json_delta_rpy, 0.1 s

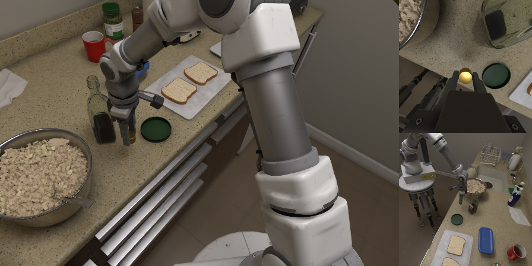R 455 259 99, 1 0 -100, 94 -35 1, 32. Camera -38 195 709, 62 -17 -77, -13 -99 11

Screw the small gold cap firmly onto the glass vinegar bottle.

{"arm": {"position": {"x": 2.3, "y": 2.6, "z": 19.4}, "rotation": {"roll": -0.1, "pitch": 0.2, "yaw": 10.0}, "grip": 0.00}}
